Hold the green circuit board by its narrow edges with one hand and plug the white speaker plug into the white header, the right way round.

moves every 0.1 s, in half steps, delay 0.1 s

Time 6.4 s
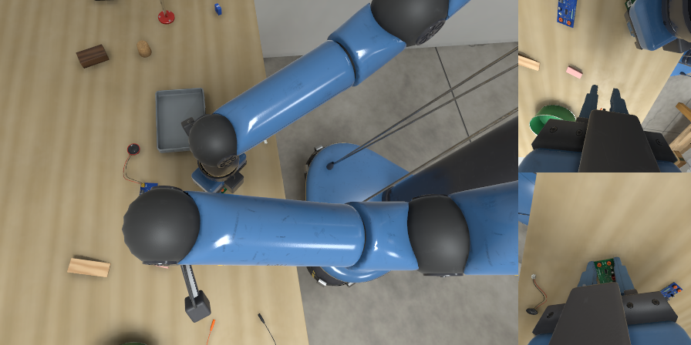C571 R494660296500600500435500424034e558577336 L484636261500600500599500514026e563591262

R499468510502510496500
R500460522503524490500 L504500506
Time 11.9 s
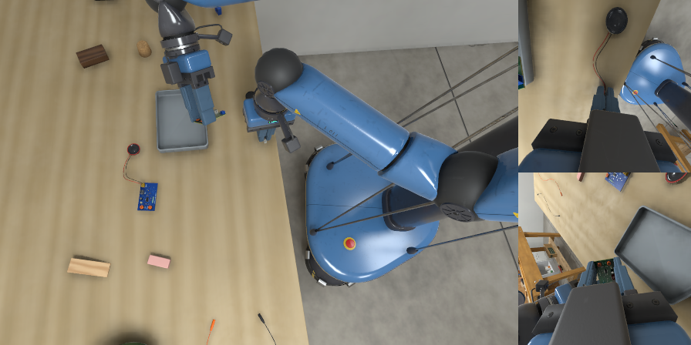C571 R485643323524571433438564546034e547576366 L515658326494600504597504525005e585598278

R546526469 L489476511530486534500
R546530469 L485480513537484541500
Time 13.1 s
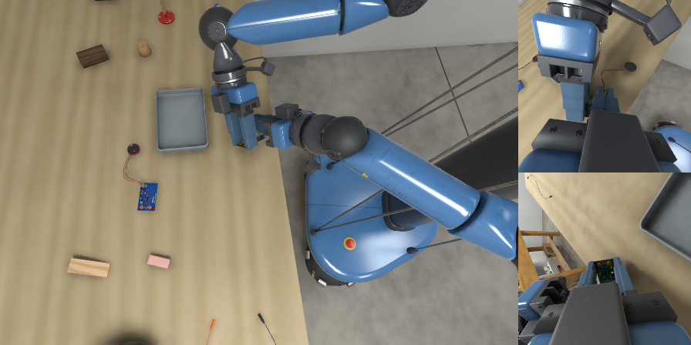C571 R505655318523571433438564546034e568592365 L510653331438564545575533557005e612603260

R504502502 L500500500
hold
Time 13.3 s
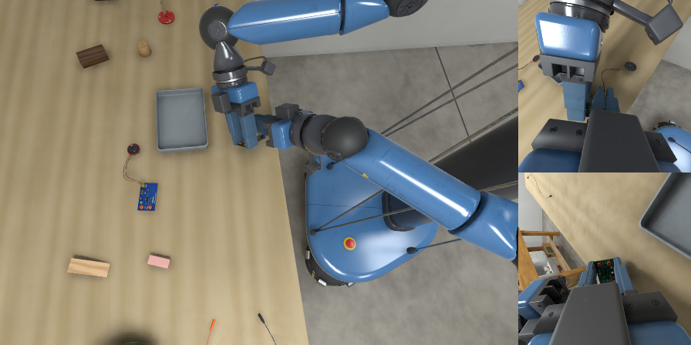C571 R506655318523571433438564546034e568592365 L510653331438564545575533557005e612603260

hold
hold
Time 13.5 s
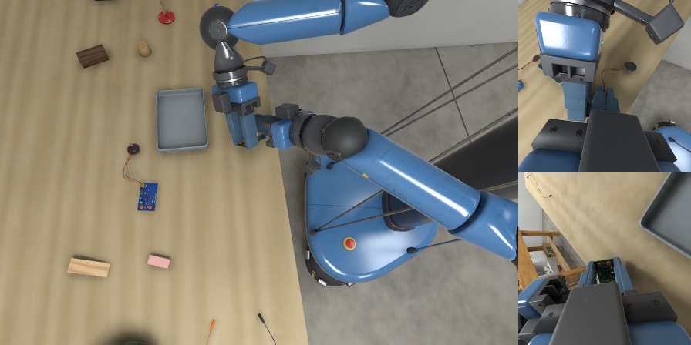C571 R506655318523571433438564546034e568592365 L510653331438564545575533557005e611603260

hold
hold
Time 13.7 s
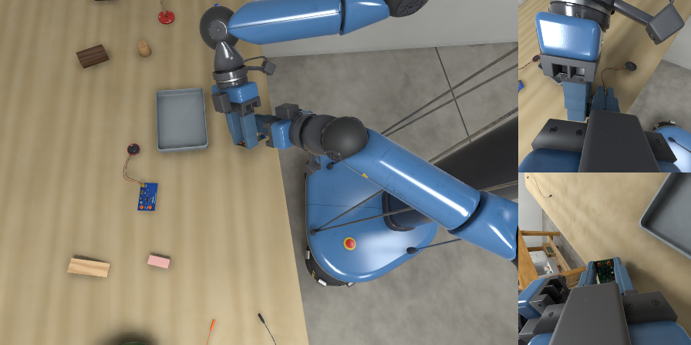C571 R506655318523571433438564546034e568592365 L510653331438564545575533557005e611603260

L500502500
L498504500500500498500
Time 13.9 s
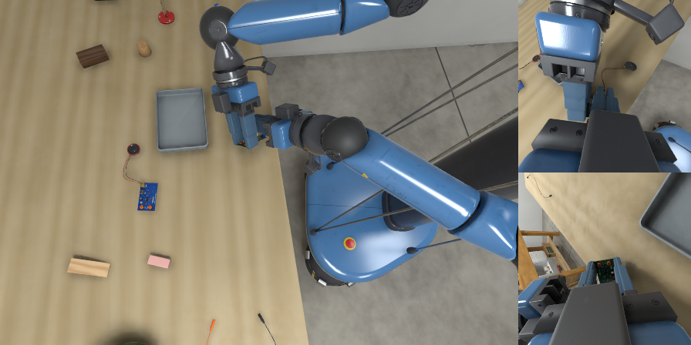C571 R506655318523571433438564546034e568592365 L510653331438564545575533557005e611603260

L498506500
L498506498
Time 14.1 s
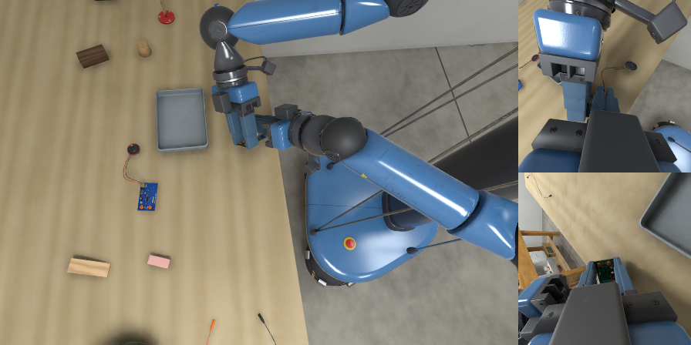C571 R506655318523571433438564546034e568592365 L509654331438564545576533557005e611603261

L500506498
L500506496
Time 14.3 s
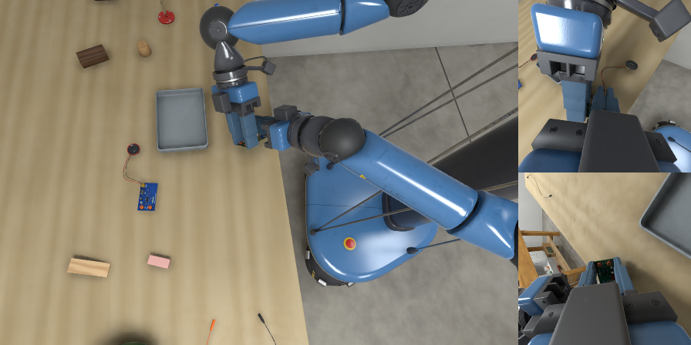C571 R506655318523571433438564546034e568592365 L509654331438564545576533557005e611603261

L502506496498498500500
L502504496
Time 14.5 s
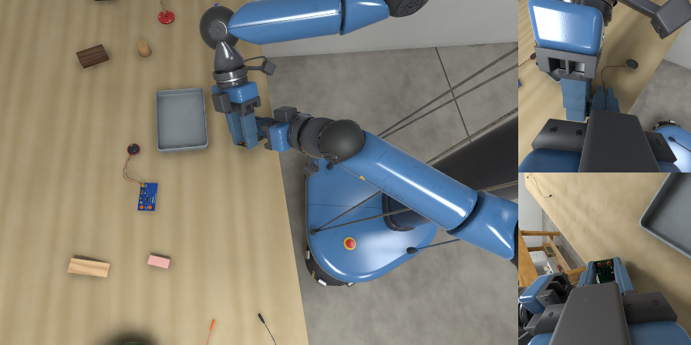C571 R506655318523571433438564546034e568592365 L509655331438564545575533557005e611603260

L502504496
L502506494
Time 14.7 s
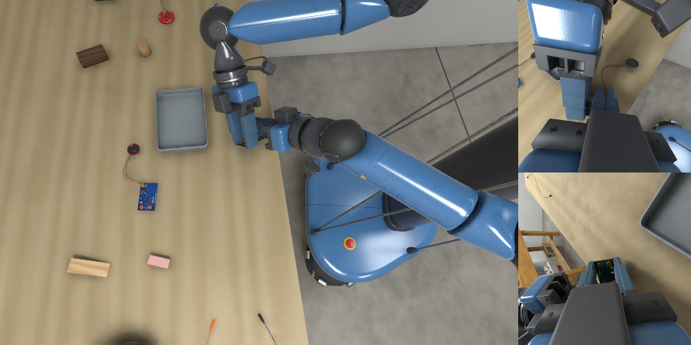C571 R506655318523571433438564546034e568592365 L509655330438564545575533557005e611603260

L502506494
L502506494500500498500
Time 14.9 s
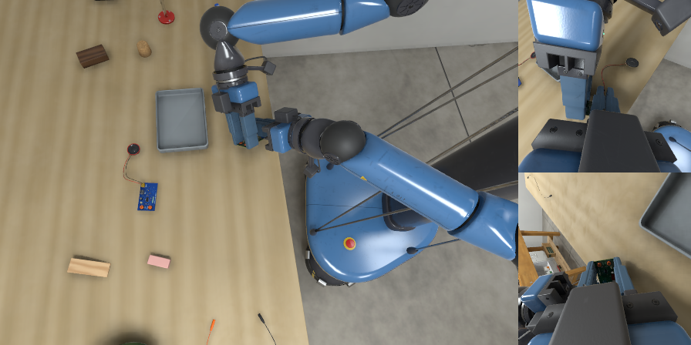C571 R506655318523571433438564546034e568592365 L509655330438564545575533557005e612603260

hold
hold
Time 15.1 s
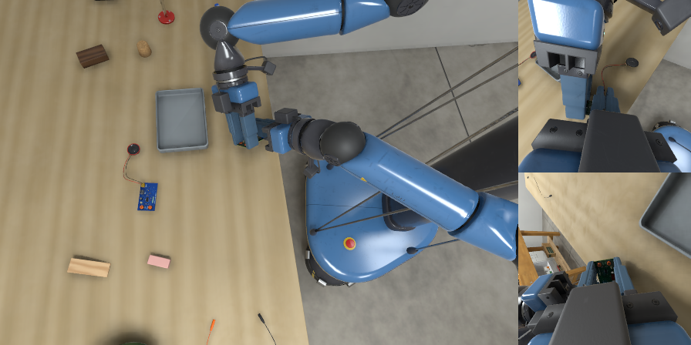C571 R506655318523571433438564546034e568592365 L510655330438564545575532557005e612603260

hold
hold
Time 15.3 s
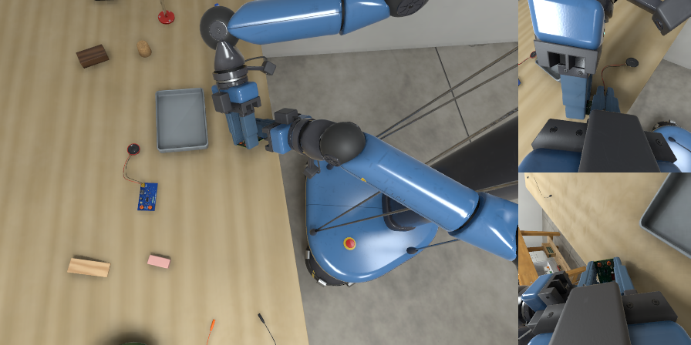C571 R506655318523571433438564546034e568592365 L510655330438564545575533557005e612603260

L502508494
L503510492
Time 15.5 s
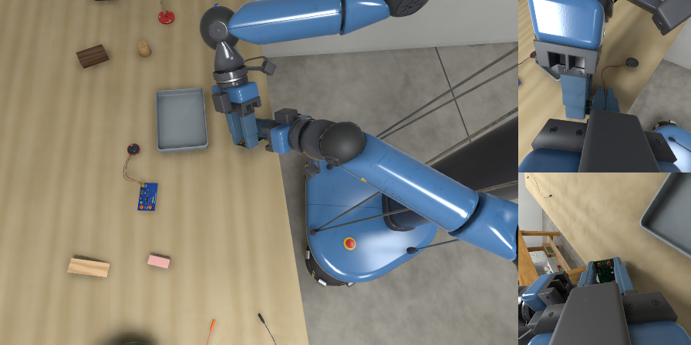C571 R506655318523571433438564546034e568592365 L510655330438564545575533557005e612603260

L503510490
L503512490
